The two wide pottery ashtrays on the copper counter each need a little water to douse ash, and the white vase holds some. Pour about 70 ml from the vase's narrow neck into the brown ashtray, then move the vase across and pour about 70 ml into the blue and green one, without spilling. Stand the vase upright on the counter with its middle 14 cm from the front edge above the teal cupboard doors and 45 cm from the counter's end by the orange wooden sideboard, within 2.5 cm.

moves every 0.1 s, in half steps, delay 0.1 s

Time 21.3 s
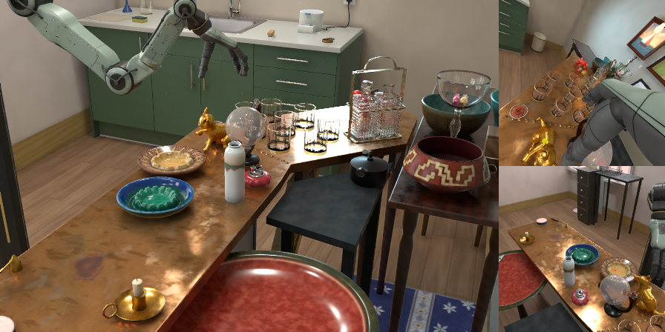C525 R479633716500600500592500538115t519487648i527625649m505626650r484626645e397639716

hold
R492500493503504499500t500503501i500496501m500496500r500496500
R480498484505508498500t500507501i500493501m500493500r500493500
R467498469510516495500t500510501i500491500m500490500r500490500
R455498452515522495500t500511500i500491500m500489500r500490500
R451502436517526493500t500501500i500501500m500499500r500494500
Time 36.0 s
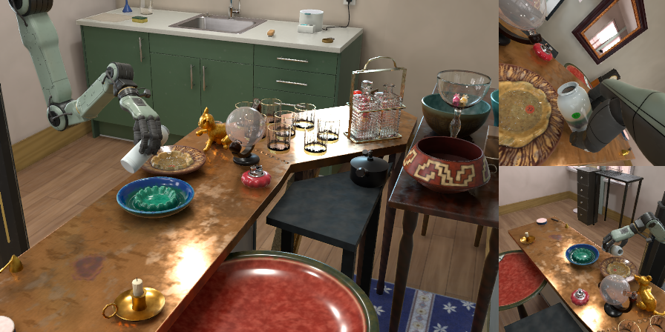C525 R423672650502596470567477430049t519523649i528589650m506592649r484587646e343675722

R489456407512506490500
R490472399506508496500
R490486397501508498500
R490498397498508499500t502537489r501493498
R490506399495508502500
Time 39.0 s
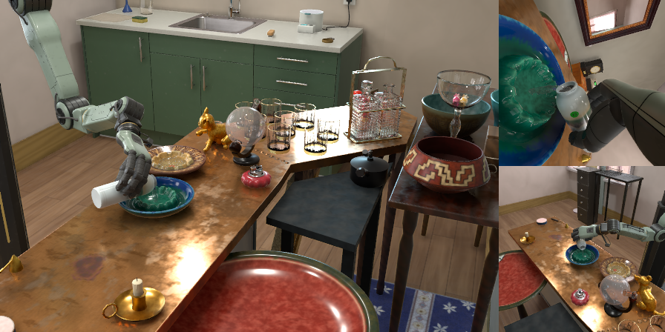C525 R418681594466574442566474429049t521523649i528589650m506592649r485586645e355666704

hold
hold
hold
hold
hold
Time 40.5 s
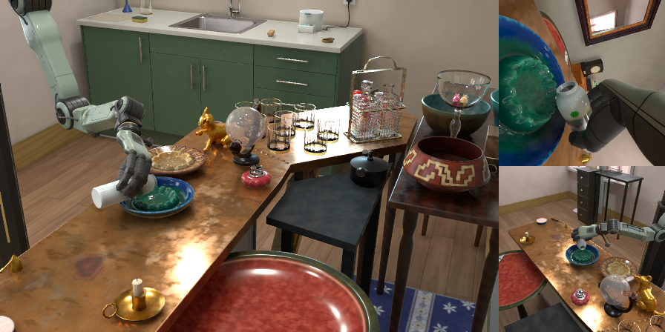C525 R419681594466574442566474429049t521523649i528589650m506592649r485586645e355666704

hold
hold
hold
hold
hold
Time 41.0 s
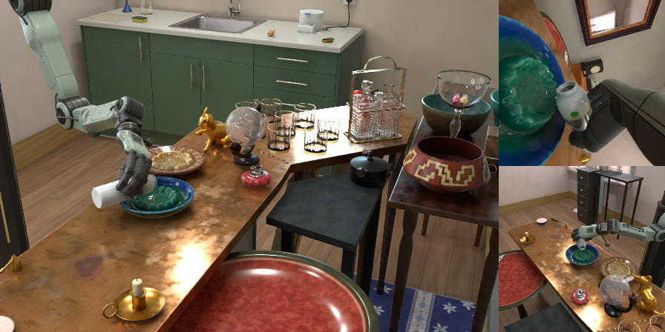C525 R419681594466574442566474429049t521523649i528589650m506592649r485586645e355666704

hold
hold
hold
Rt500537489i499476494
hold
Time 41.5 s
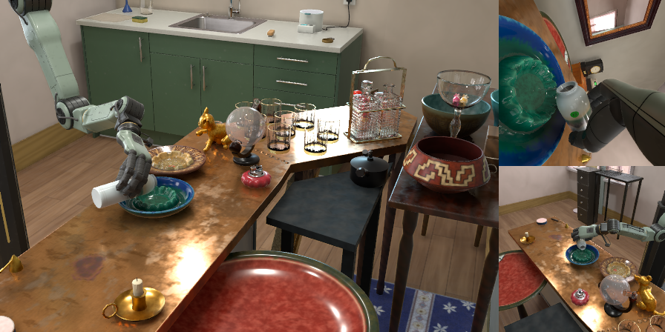C525 R419681594466574442566474429049t521523649i528589650m506592649r485586645e355666704

hold
R499496502497500501500
R499496502497500503500
R499496502
R499496502497500503500
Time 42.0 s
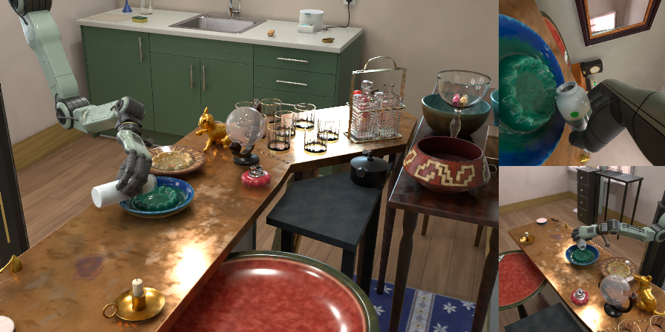C525 R418680594465573441566474429049t521523649i528589650m506592649r485586645e355666704

hold
R501496503499500504500
hold
R500496500497500501500
R500496500497500503500
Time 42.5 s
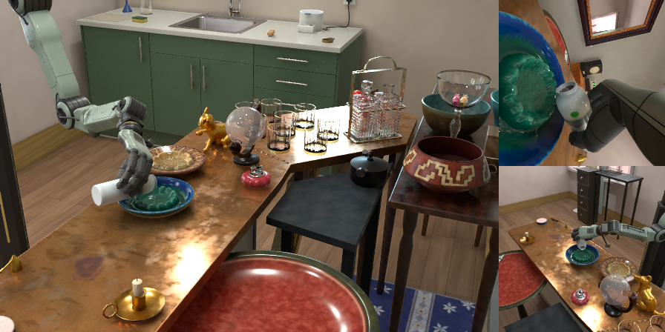C525 R419680594463571440567475430049t521523649i528589650m506592649r485586645e356666705

hold
hold
R497500501504500495500
R496504499508500488500
R495500496515500482500
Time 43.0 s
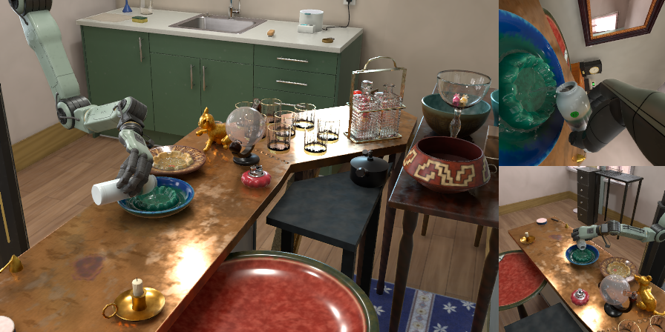C525 R418680594464572440566474430049t521523649i528589650m506592649r485586645e355666704

R495492496521500478500
R496486499521500478500
R496486499517500481500
R498488499511500487500
hold
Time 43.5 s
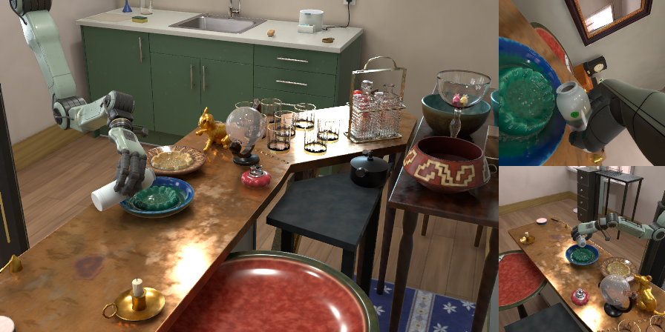C525 R418679593479586454562475425049t521523649i528589650m506592649r485586645e354665700

hold
Rt499537489r500494499
R499496502501502498500
R499494502503504492500
R496488499506508483500
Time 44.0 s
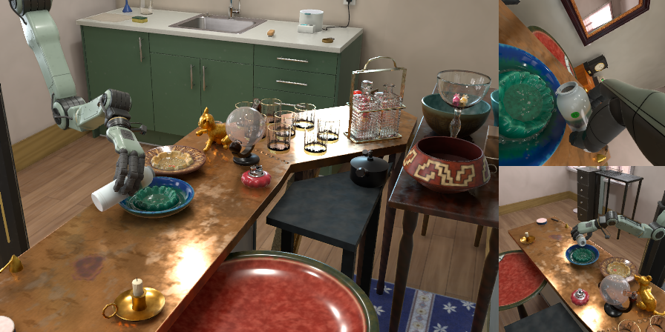C525 R418679593481587455560474424049t520523649i528589650m506592649r484586646e354665700

R495476496511510476500
R494466494515512471500
R493460489513514469500
R491462484513514469500
R490466481513512469500
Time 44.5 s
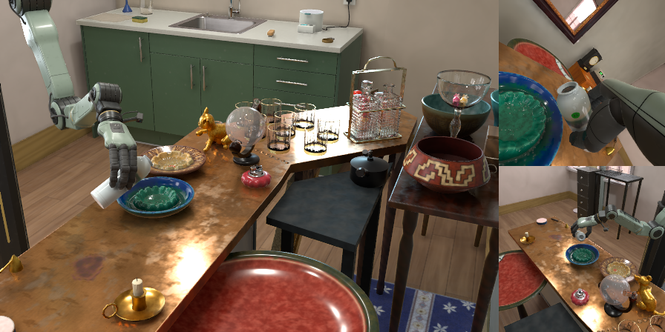C525 R418672592500594467544470415049t519523649i528589650m506592649r484586646e352663695

R487470478513514469500
R485476476516514467500
R486480474516514467500
R485486471513514469500
R485490469513514469500
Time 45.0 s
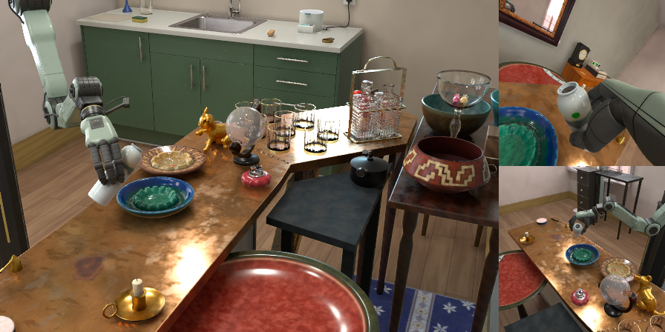C525 R415665585526594479523473407049t519523649i527589650m506592649r484587646e349661689

R485494469513512469500
R484498469513512469500
R482502468513514469500
R484506469513514469500
R485510469513514469500
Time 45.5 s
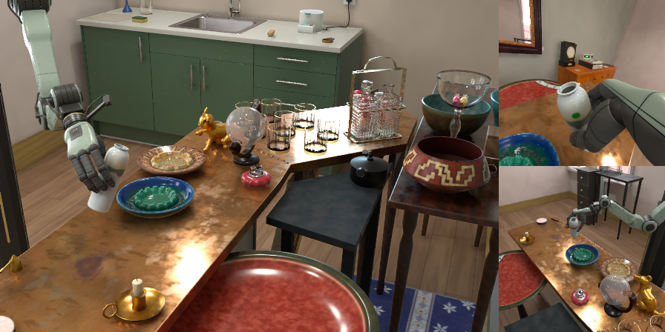C525 R412665577552584487504482402049t519523649i527589650m506592649r484587646e344660684

R485516469513514469500t502537489
R485522469513514469500
R484530469513514471500
R484540469508510477500
R487546472505506485500
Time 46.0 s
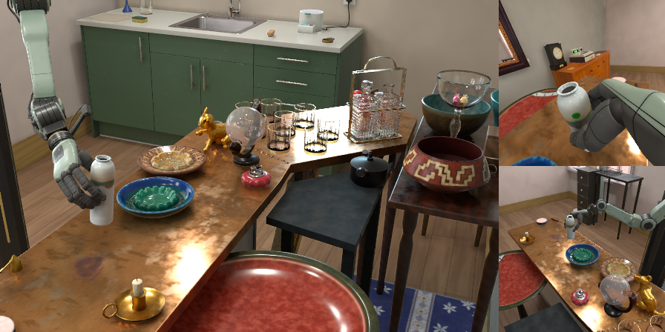C525 R409671568573568489488496401049t519523649i527589650m506592649r484587646e339660682

R492540482503504492500
R496530492
R498520499
R499512502t503537489
hold
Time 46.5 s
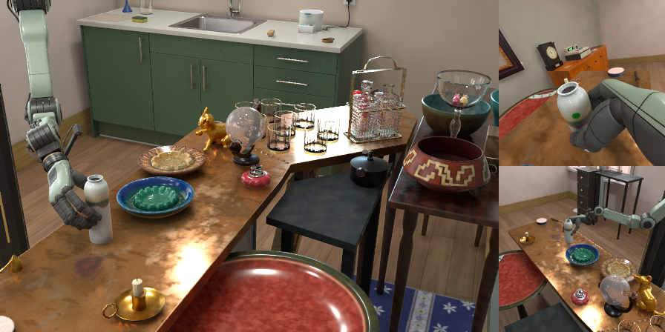C525 R408680564576564488486499401049t519523649i527589650m506592649r484587646e339659682

hold
hold
hold
Rt500523495i499485497m500495499r500497499
Rt500504500i500497500m500499500r500499500
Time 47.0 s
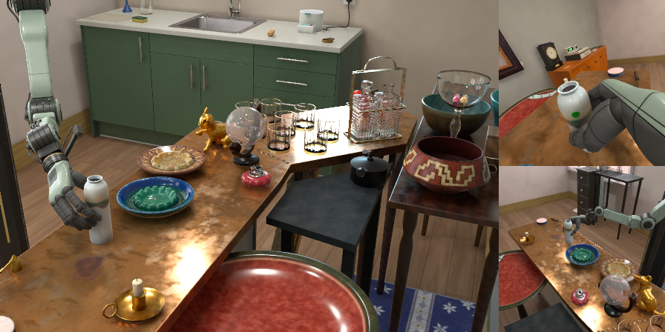C525 R408680564576564488486499401049t520523649i527589650m506592649r484586646e339659682

Rt500499500i500501500m500501500r500501500
hold
Ri500501500m500501500r500502500
Rt499500500i500501500m500501500
Rt499497500i500504500m500505500r500504500
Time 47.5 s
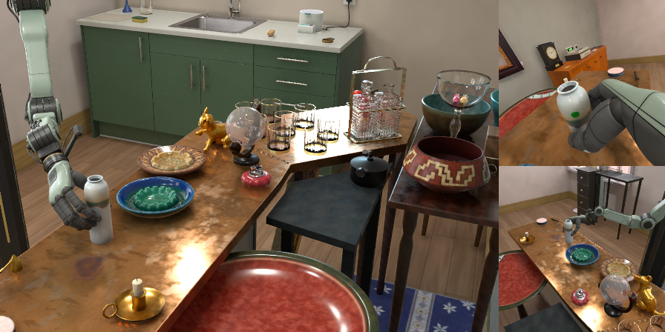C525 R408681564576564488486499401053t521520649i528592650m506594649r484588646e339659682

Rt499491500i500508500m500509500r500510500
Rt499490499i500509499m500510500r500513500
Rt499490500i500510500m500511501r500513500
Rt500491500i500509500m500510500r500512500
R498498499t500491500i500510500m500511500r500511499
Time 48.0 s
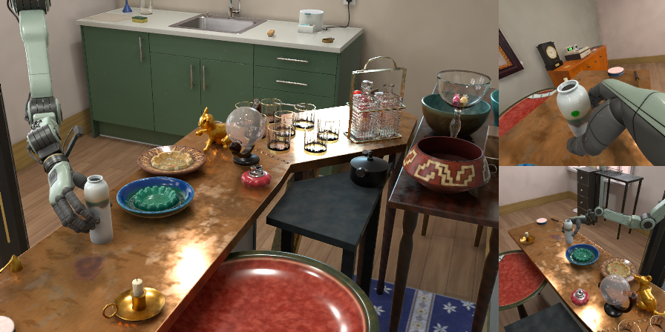C525 R408681564576564489486499401078t519508649i528604650m505607650r484603646e339659682

R489494500t500490500i500510500m500511500r500511499
R477490505t500489500i500511500m500511500r500511500
R468488506t500491500m500508500r500508500
R462482506m500503500
R453470507t500499500
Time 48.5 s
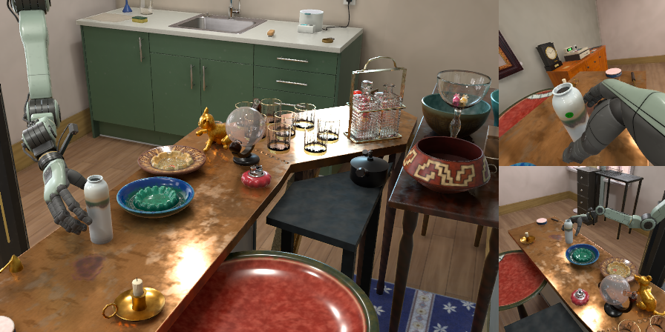C525 R403679565576564488486499401109t519493649i528619650m505623650r484619645e336661683

R446460508m500498500
R440446508m500497500
R438436508
R445434506
R457440506
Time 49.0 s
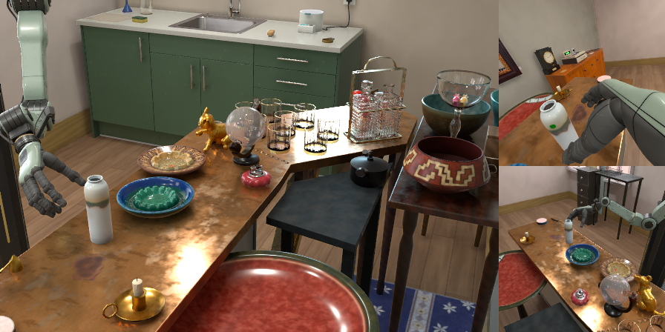C525 R387665567576564488486499401108t519493649i528619650m505620650r484620645e329662683

R471452504
R482468502
R491484501
hold
hold
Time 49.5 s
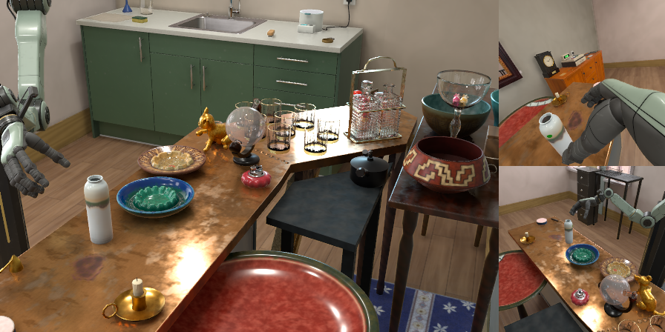C525 R381656568576564488486499401107t519493649i528619650m505620650r484620645e328661681

hold
hold
hold
hold
hold
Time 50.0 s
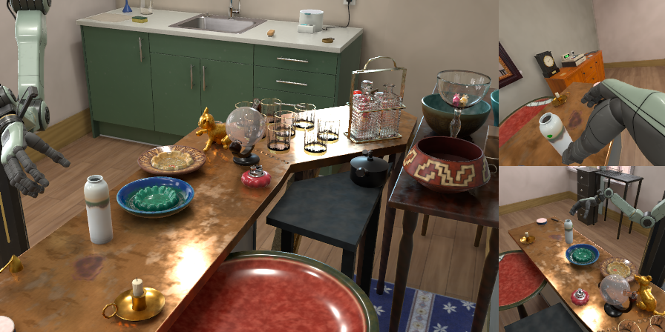C525 R381656568576564488486499401107t519493649i528619650m505620650r484620645e328661681

hold
hold
hold
hold
hold
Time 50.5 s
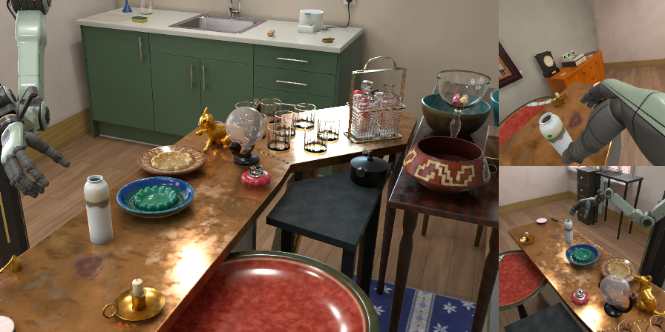C525 R381656568576564488486499401107t519493649i528619650m505620650r484620645e328661681

hold
hold
hold
hold
hold
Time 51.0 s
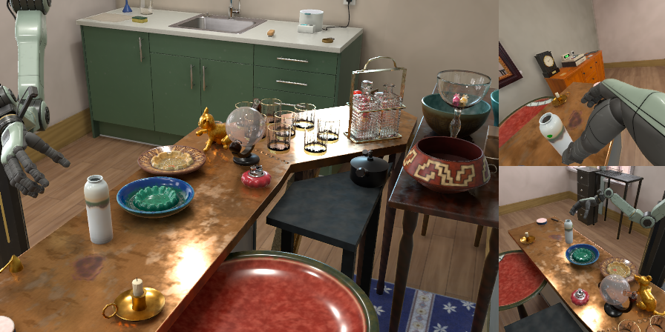C525 R381656568576564488486499401107t519493649i528619650m505620650r484620645e328661681

hold
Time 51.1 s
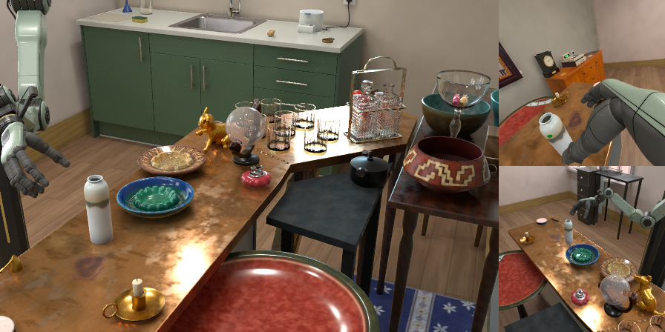C525 R381656568576564488486499401107t519493649i528619650m505620650r484620645e328661681

hold
hold
hold
hold
hold
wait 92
done
